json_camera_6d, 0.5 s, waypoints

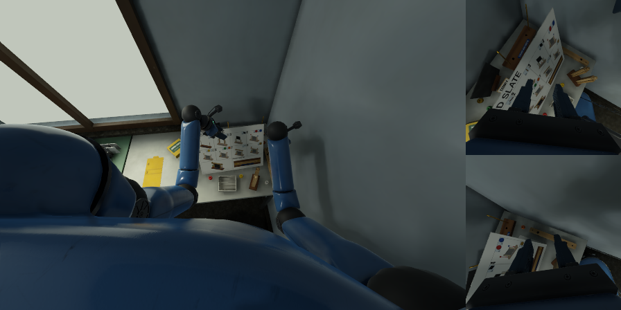R 239 -64 778, 35 10 93, 61 73 -31, 42. L -57 -110 802, 47 22 85, 45 77 -45, 42. Base. Camera 974, 0 -50 -87
{"right": {"position": [0.239, -0.064, 0.778], "rotation": [0.713, -0.674, -0.195, 0.608, 0.732, -0.306], "gripper": 0.042}, "left": {"position": [-0.057, -0.110, 0.802], "rotation": [0.757, -0.597, -0.266, 0.452, 0.772, -0.447], "gripper": 0.042}, "base": [0.000, 0.000, 0.000]}

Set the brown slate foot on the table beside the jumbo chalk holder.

{"right": {"position": [0.240, -0.067, 0.776], "rotation": [0.581, -0.800, -0.150, 0.729, 0.594, -0.341], "gripper": 0.042}, "left": {"position": [-0.057, -0.110, 0.802], "rotation": [0.757, -0.597, -0.266, 0.452, 0.772, -0.447], "gripper": 0.042}, "base": [0.000, 0.000, 0.000]}
